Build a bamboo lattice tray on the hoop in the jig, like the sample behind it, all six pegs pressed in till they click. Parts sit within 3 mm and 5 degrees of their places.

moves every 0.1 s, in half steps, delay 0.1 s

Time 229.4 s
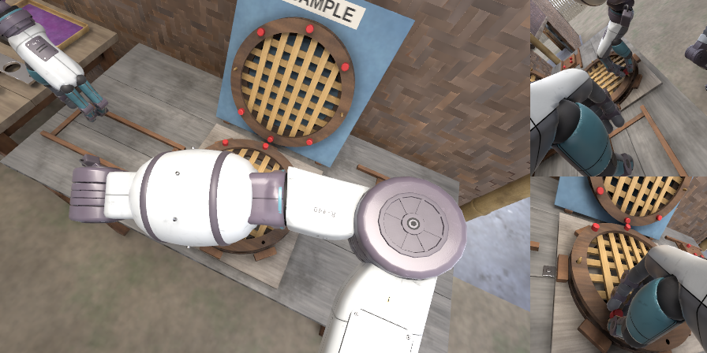C561 R467657312500600500582500557006t522545653i534572654m509570654e551573272 L407628357503600500411503545042t521474653i529411654m506411655e319593286

R500506500t500515495i498490496m500494497
R500510500t500505499i499497499m500498499
R500510500t500499500i500501500m500501500
R500506500
Ri500501500m500501500
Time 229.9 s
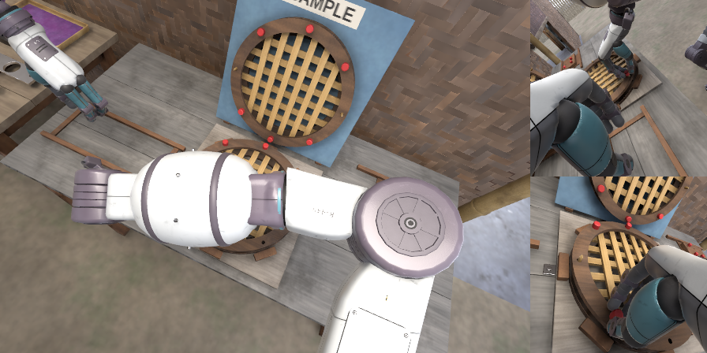C561 R467659312500600500582500557009t522543653i534574655m509571654e551574272 L407628357503600500411503545042t521474653i529411654m506411655e319593286

R500500500t500500499i500501500m500501500
R500492500t500498500i500503500m500503500
R500482500t500493500i499507500m500509500e499486496
R505476504t500492501i499507500m500509500e501478492
R510476507t500494500i500503500m500506500e507480490
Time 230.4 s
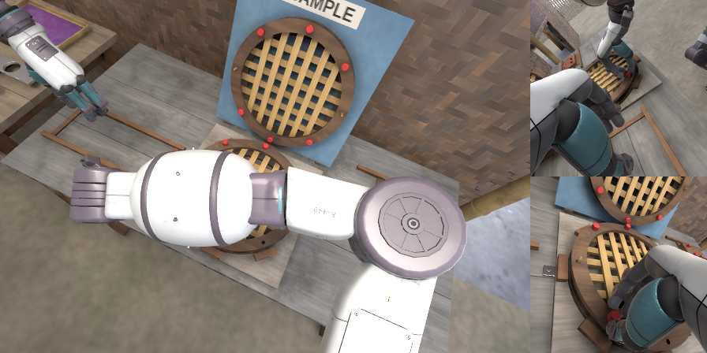C561 R467657312500600500582500557019t522539653i534579655m509577654e551573272 L407628357503600500411503545042t521474653i529411654m506411655e319593286

R519484512t500498500e516492490
R527490515i500499500
R527498515
R521504513
R510512507
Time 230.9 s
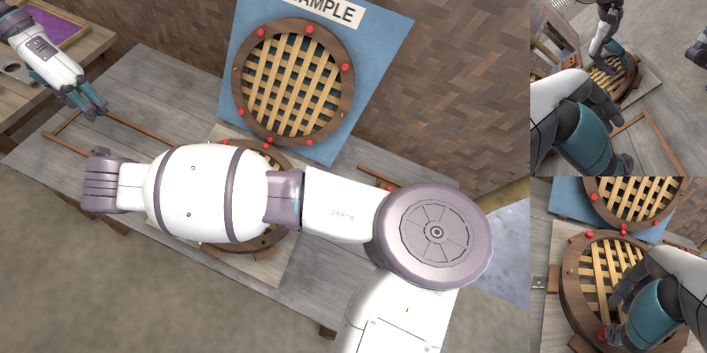C561 R472654315500600500582500557025t522535653i534581655m509581654e555571269 L407628357503600500411503545042t521474653i529411654m506411655e319592286

R503518503
R498522499
R499524497
R499530497
R498534499501500498500t501497501
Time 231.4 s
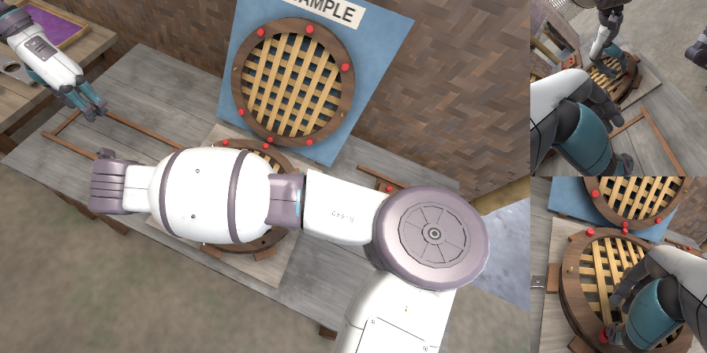C561 R473657315500600500582500557023t521538652i534581655m509581654e556573269 L407628357503600500411503545042t521474653i529411654m506411655e319592286

R497528501t501496502
Rt502495502
Rt502493502
Rt502492502
R499520502t503491503
